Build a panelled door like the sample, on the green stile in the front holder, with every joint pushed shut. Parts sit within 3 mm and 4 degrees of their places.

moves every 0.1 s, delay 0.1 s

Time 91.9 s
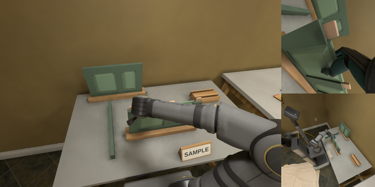C541 R513614357544589510483498599015t512523605i518551606m504552605e563551282

Rt501497499i500508499
Rt501499500i500504500
R501498498
R501488499
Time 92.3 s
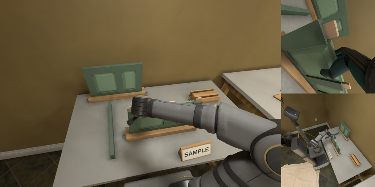C541 R513614357544589510483498599026t512519604i518559605m503558605e563551282

R501477499i500499500
R501466499
R500460499e501500499
R499455499500501501500e497498499
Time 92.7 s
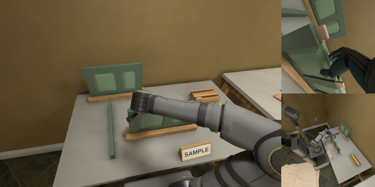C541 R513604357543590510483498599026t513520605i517559605m503558605e565552282

R498454499501503503500t500498500i500502500m500503500e494496499
R496459499502508507500t500493500i500507500m500507500
R494467500504513511500m500507500
R491473501505516514500
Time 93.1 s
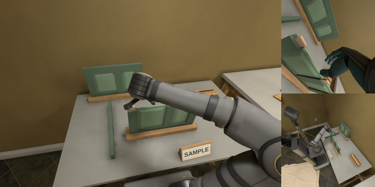C541 R512591357539592509489495599034t512516605i518563605m503563605e564551282

R489476501505516515500
R487479501505516515500
R486482501505516515500
R484485501505517515500e482494506
